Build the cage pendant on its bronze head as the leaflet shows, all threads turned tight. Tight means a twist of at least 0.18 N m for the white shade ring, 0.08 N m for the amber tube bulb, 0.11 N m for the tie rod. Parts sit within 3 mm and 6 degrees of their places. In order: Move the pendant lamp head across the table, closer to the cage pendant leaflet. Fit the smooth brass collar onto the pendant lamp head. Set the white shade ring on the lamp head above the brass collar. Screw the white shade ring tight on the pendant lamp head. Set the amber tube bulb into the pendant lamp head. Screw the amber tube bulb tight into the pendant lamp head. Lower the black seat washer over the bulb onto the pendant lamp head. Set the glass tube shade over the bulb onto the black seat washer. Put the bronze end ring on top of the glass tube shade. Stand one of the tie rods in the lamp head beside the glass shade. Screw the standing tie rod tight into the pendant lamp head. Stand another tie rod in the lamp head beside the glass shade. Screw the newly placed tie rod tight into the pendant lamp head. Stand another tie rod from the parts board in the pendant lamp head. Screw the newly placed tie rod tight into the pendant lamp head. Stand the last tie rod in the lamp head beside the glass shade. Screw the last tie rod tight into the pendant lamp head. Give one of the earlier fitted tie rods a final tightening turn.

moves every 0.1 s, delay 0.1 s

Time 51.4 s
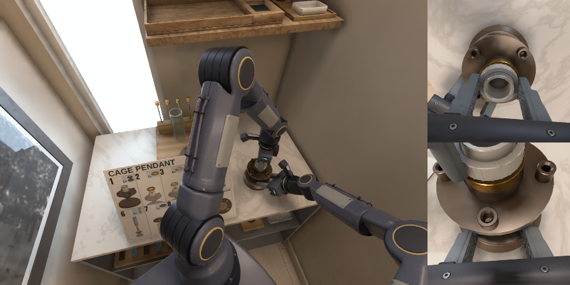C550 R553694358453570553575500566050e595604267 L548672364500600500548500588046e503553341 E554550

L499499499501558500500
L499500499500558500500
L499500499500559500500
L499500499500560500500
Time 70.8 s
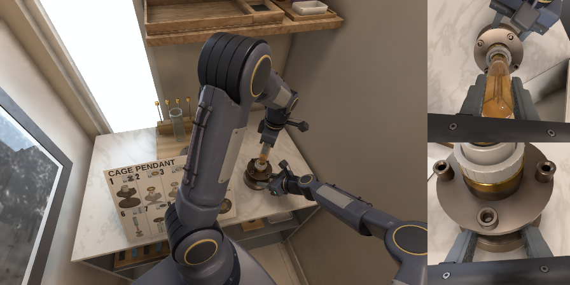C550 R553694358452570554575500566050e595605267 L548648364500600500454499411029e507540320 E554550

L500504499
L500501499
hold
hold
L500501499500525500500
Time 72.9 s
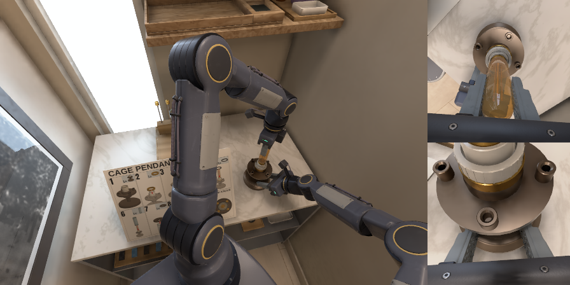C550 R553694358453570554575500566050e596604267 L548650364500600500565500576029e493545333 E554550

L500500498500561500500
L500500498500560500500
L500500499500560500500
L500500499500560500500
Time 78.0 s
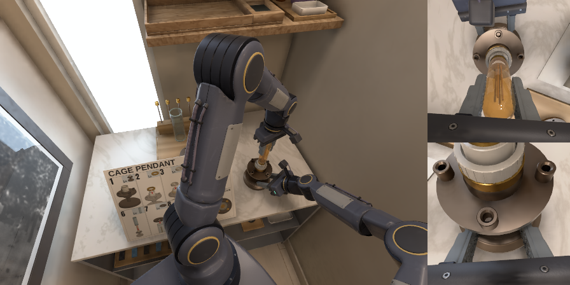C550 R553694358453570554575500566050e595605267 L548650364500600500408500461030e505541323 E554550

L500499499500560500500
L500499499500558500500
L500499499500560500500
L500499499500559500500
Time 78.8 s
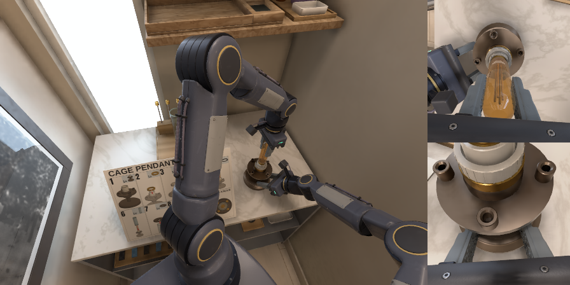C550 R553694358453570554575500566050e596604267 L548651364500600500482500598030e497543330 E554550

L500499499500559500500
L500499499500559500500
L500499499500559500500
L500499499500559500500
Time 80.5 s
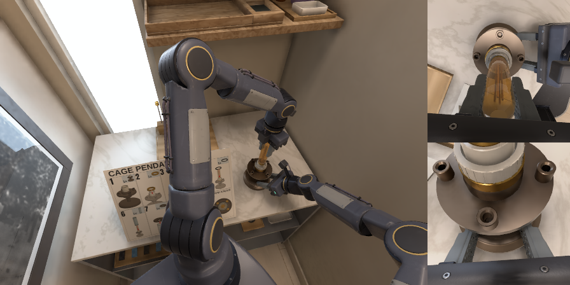C550 R553694358453570554575500566050e596605267 L548651364500600500553500415030e486551340 E554550

hold
L500499499500496500500
L500500499500475500500
L500500499500453500500
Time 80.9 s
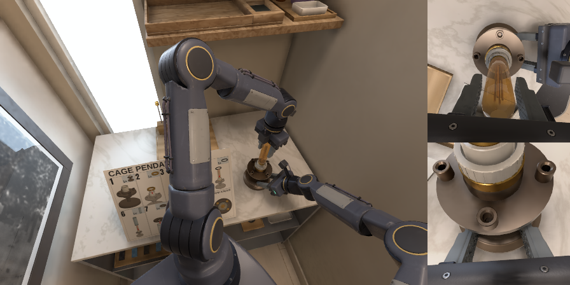C550 R553694358453570554575500566050e596605267 L548651364500600500559500419040e487550340 E554550

L500499498500443500500
L500499499500440500500
L500499499500440500500
L499499499500441500500
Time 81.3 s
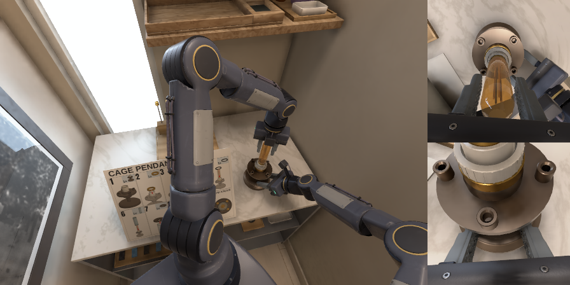C550 R553694358453570554575500566050e596605267 L548651364500600500598500480040e489548338 E554550

L499499499500441500500
L500499499500442500500
L500499499500442501500
L500499499500440501500
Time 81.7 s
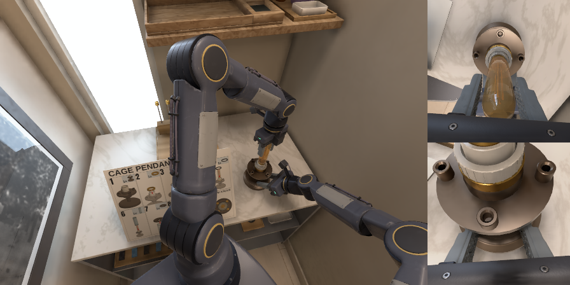C550 R553694358453570554575500566050e596605267 L548651364500600500577500563040e492546334 E554550

L500500499500441500500
L500500499500442500500
L499499499500441500500
L500499500500440500500
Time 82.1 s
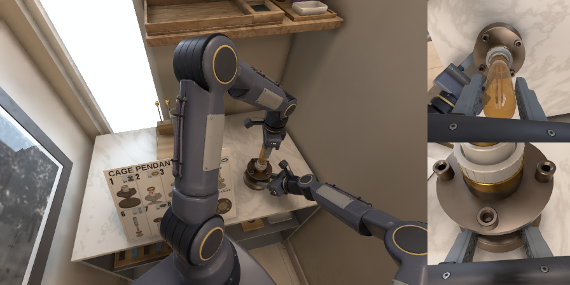C550 R553694358453570554575500566050e596605267 L548651364500600500499500600040e496544331 E554550

L500499499500441500500
L500500499500441501500
L500500499500442501500
L500499499500441500500
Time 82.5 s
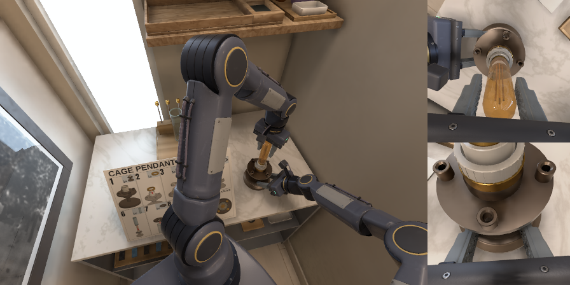C550 R553694358453570554575500566050e596605267 L548651364500600500421500561040e500542328 E554550

L499499499501440500500
L499500499500442500500
L500500499500441500500
L500499500500445500497
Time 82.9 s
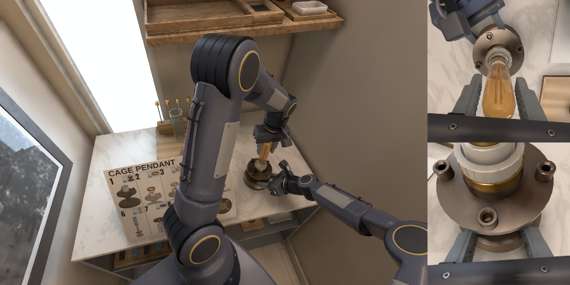C550 R553694358453570554575500566050e595605267 L548651364500600499406500467040e505541323 E554550

L500499500501465500500
hold
hold
hold
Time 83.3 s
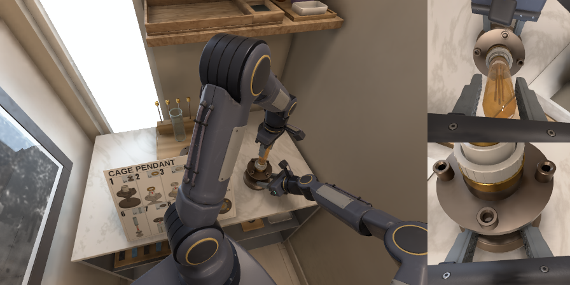C550 R553694358453570554575500566050e595605267 L548651364500600500428500431037e507541322 E554550

L500499499500500500497
hold
L500499499500500500497
hold
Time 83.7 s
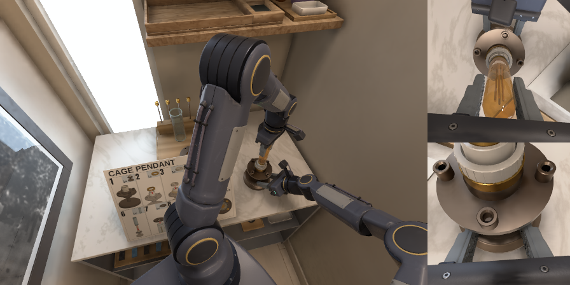C550 R553694358453570554575500566050e595605267 L548651364500600500428500431034e507541321 E554550

L499500499500500500497
hold
hold
L499500499500504500500
L499500499500525500500
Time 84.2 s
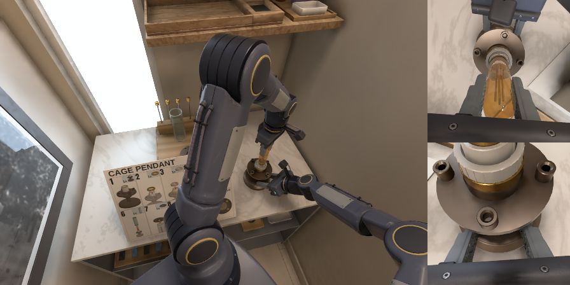C550 R553694358452570554575500566050e595605267 L548651364500600500426500433030e507541322 E554550

L499500499500547500500
L499500499500557500500
L499500499500559500500
L500500499500558500500
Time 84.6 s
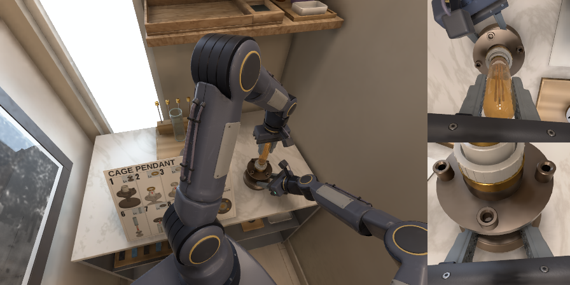C550 R553694358453570554575500566050e595605267 L548651364500600500400500505030e502541325 E554550

L500500499500559500500
L500500500500559500500
L500500500500560500500
L500500500500559500500
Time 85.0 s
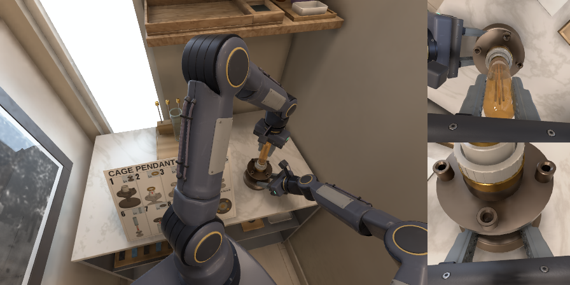C550 R553694358453570554575500566050e596605267 L548651364499600500433500574030e500542328 E554550

L500500500500559499500
L500500499499559499500
L501500499500559500500
L501500499500558500500
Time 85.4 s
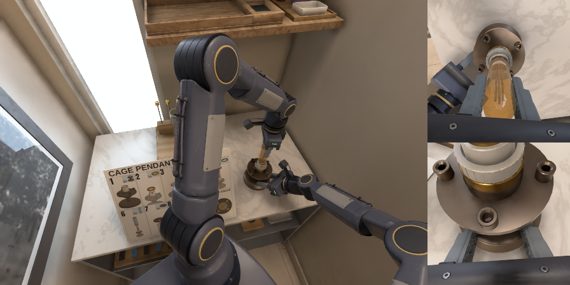C550 R553694358453570554575500566050e596605267 L548651364500600500515500599030e496544331 E554550

L501500499499559500500
L501500499499559500500
L501500499500560499500e489507510
L501500499499560499500
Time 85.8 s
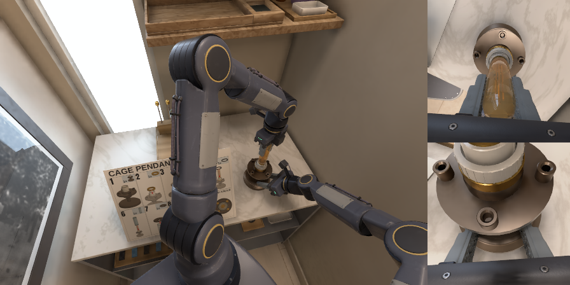C550 R553694358453570554575500566050e596605267 L548651364499600500586501551030e493546334 E554550

L501500499499560500500
L501500499500560500500
L501500499500558500500
L501500499500559500500
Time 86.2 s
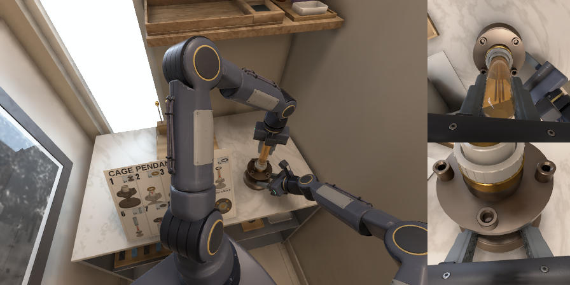C550 R553694358453570554575500566050e596605267 L548651364500600500589500454030e488549339 E554550

L500500498500556500500
L500500498500535500500
hold
L500500498500502500500
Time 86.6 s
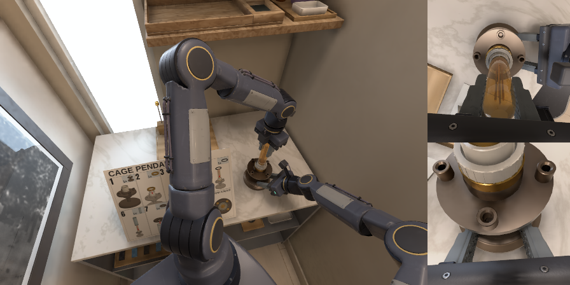C550 R553694358453570554575500566050e596605267 L548652364500600500553500415030e486551341 E554550

hold
hold
L500500498500499500510
hold
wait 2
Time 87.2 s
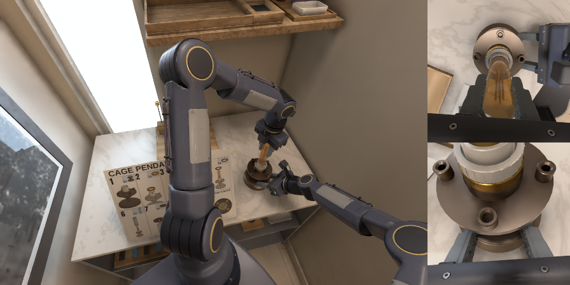C550 R553694358453570554575500566050e596605267 L548652364500600500553500415037e486551341 E554550

L500499499500496500500
L500499499500475500500
L500499499500453500500
L500499499500443500500
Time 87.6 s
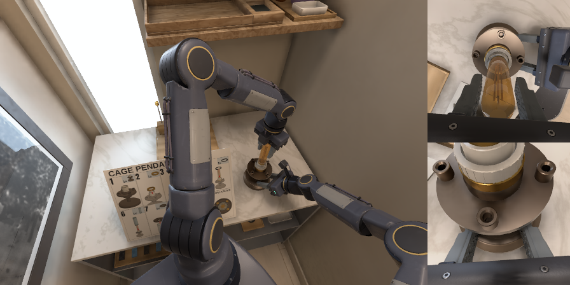C550 R553694358453570554575500566050e596605267 L548652363500600500566500425040e487550340 E554550

L500499500500442500500
L500499500500440500500
L500499499500442500500
L500499499500442500500
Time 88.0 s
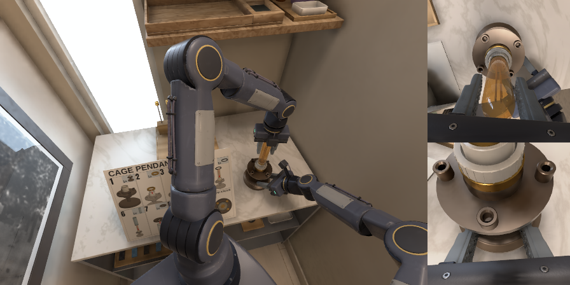C550 R553694358453570554575500566050e596605267 L548652364500600500600500503040e490548337 E554550

L500500499500441501500
L500500499500440501500
L500499499500442500500
L499499499501441500500
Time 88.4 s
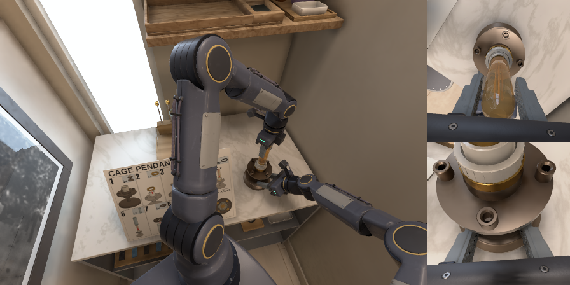C550 R553694358453570554575500566050e595605267 L548652364500600500561501580040e494546334 E554550

L499499499500441500500
L500499499500442500500
L500499499500441500500
L500500499500442500500
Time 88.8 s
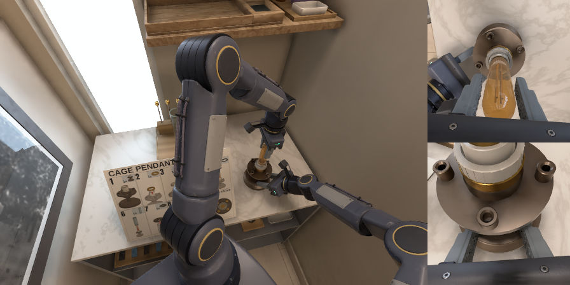C550 R553694358453570554575500566050e596605267 L548652364500600500476500597040e497544330 E554550

L500500499500441500500
L500499499500441500500
L500499499500442500500
L499500499500441500500
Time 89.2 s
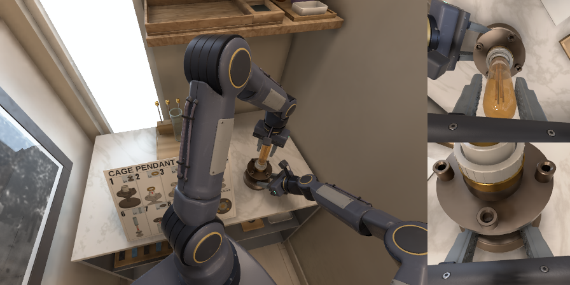C550 R553694358453570554575500566050e595605267 L548651364500600500405500533040e502542326 E554550

L500500499500440500500
L500499499500441500500e509499494
L500499500500446500497
L499499500500465500500
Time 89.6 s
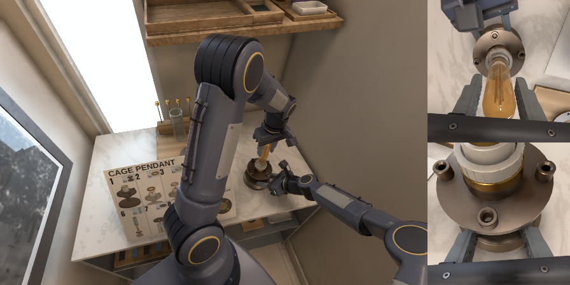C550 R553694358453570554575500566050e595605267 L548652364500600500415500448040e506541323 E554550

hold
hold
L500500499500500500497
hold
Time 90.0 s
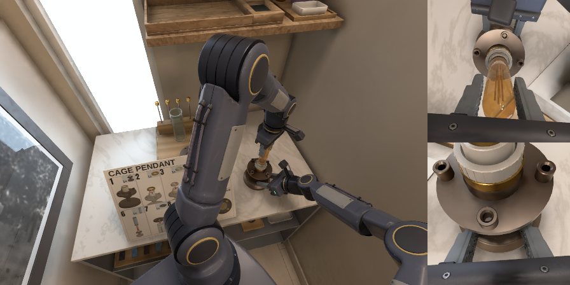C550 R553694358453570554575500566050e595605267 L548651364500600500428500431034e506541322 E554550

L500500499500500500497
hold
L500499499500501500497
hold
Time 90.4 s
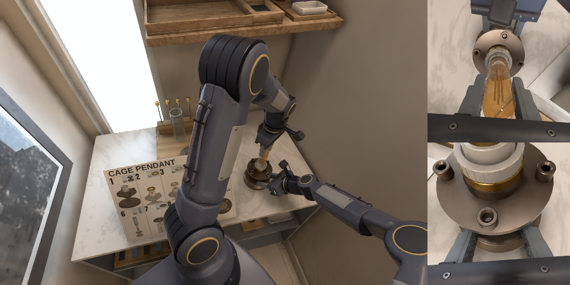C550 R553694358453570554575500566050e595605267 L548652364500600500428500431031e507541322 E554550

L499499499500504500500
L499499499500524500500
L500500499500546500500
L500500499500557500500
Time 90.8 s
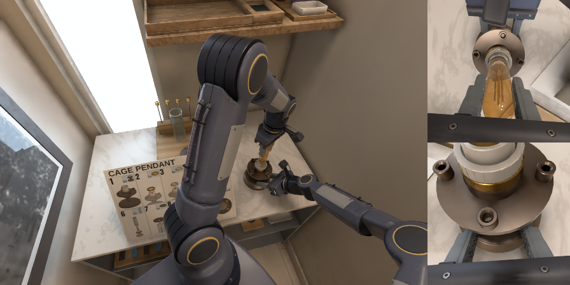C550 R553694358453570554575500566050e595605267 L548652364500600500418500443031e505541323 E554550

L500500499500558500500
L500500499500558500500
L500500499500558500500
L500499499500558500500
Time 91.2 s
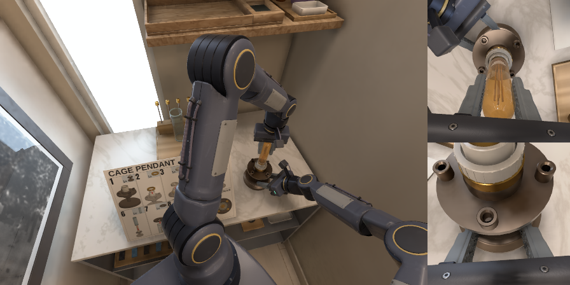C550 R553694358453570554575500566050e596605267 L548652364500600500403500525031e501542327 E554550

L500499499500558500500
L500499499500558500500
L501499499500558500500
L501499499500559500500
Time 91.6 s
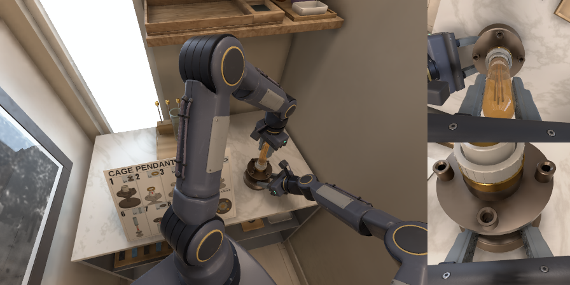C550 R553694358453570554575500566050e596604267 L548652364499600500468500595031e497544331 E554550

L501499499500557500500
L501499499500557500500
L501499499499558500500
L501499498499557500500
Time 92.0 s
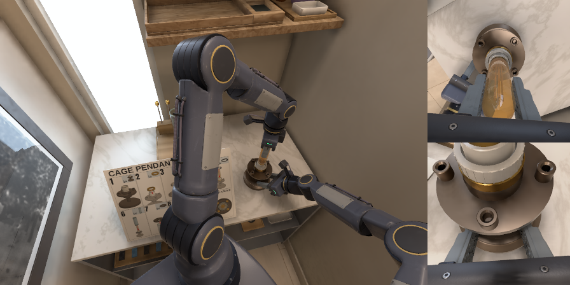C550 R553694358453570554575500566050e596604267 L548652364499600500543500590031e494545333 E554550

L501499498500558499500
L500499498500552499500
L500499498500544500500
L500499498500536500500
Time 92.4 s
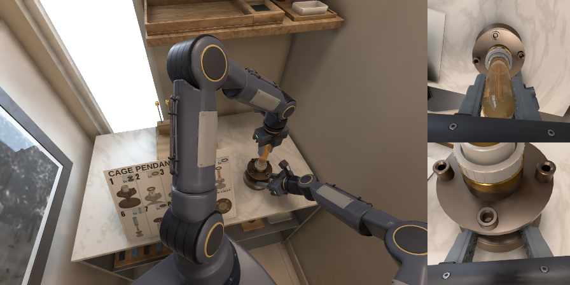C550 R553694358453570554575500566050e596604267 L548652364500600500598500522031e491548336 E554550

L500499498499532500500
L500499498500529500500
L500499498500528500500
L500499498500529500500
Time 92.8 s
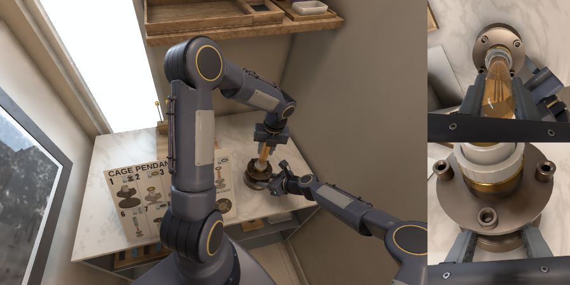C550 R553694358453570554575500566050e596604267 L548652364500600500598500480031e489548338 E554550

L500499499500529500500
L500500499500529500500
L500500499500529500500
L500500499500529500500
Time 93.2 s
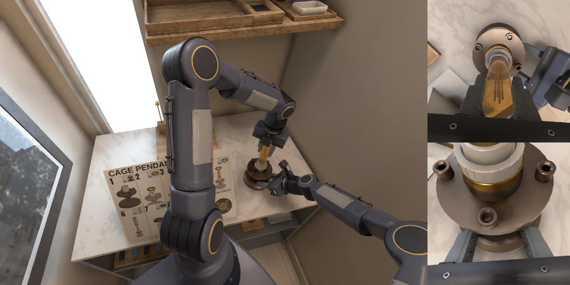C550 R553694358453570554575500566050e596605267 L548652364500600500580500440031e488550339 E554550

L500500499500527500500
L500500499500517500500
hold
hold
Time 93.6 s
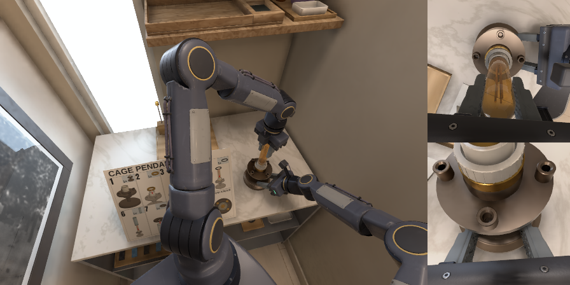C550 R553694358453570554575500566050e596605267 L548652364500600500554500416031e487551341 E554550

L500499499500500500512
hold
hold
hold
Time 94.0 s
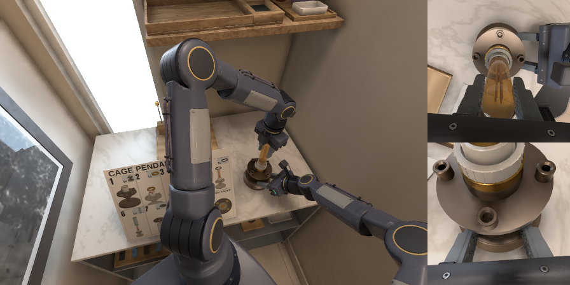C550 R553694358453570554575500566050e596605267 L548652364500600500553500415041e487551341 E554550

L500498499
L500488499
L500477499
L500470499
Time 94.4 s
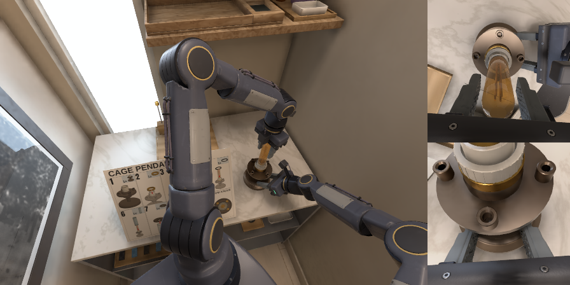C550 R553694358453570554575500566050e595605267 L548649364500600500553500415043e485549339 E554550

L500466500
L498461502501498500500
L495460508502493499500
L486476523507483496500
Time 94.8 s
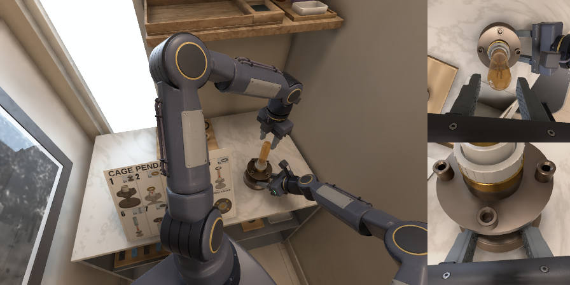C550 R553694358453570554575500566050e595605267 L548636364500600501554501416043e483545334 E554550

L478499537511473493535
L475518541513469493500
L474528541514470495500
L474533540514471496500
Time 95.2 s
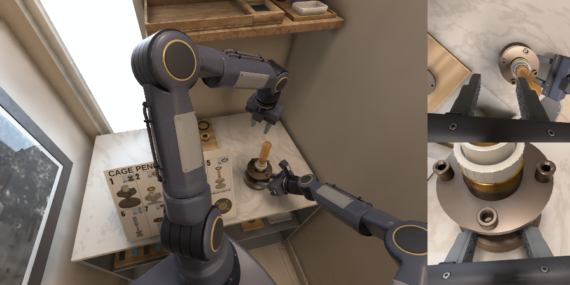C550 R553694358453570554575500566050e596605267 L540633378506599516580505440043e478542329 E554550

L475533539514472496500e506510515
L475533538514472498500
L474533537514472499500
L474532537515472500500
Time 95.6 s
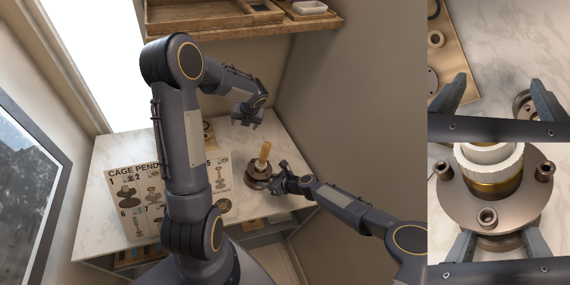C550 R553694358453570554575500566050e596605267 L529648396499593536598508481078e482546335 E554550

L474531536515473501500
L474531536515474502500
L473531535515473502500
L474530534514474503500
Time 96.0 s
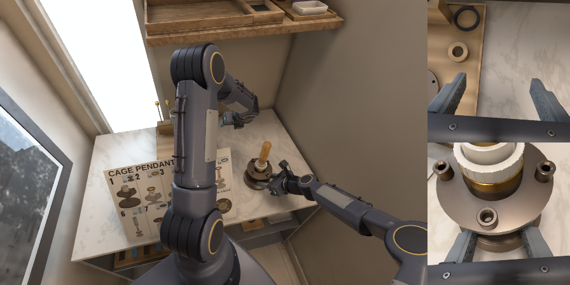C550 R553694358453570554575500566050e596604267 L518662413480584551597508524078e493555344 E554550

L474530533513475505500e526544527
L473530532513475506500
L472529531512476506500
L472530531511477507500
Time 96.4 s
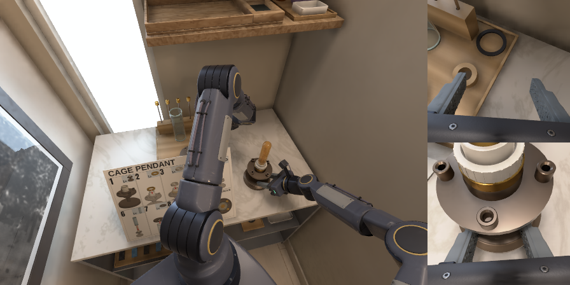C550 R553694358453570554575500566050e596604267 L506675428455571554580505560078e504573355 E554550

L472529529510480507500
L477524521507487504500
L481518514504493502500
L490509507
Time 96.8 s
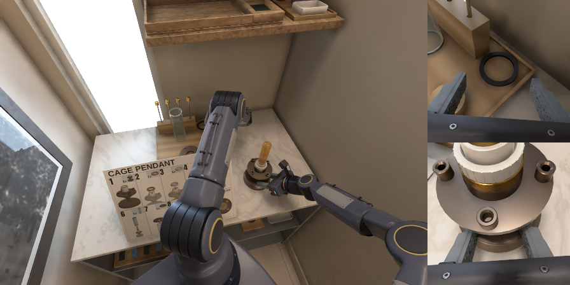C550 R553694358453570554575500566050e596604266 L495687440435560547559501581078e509596362 E554550

L497503501
L500500499
hold
L500500500
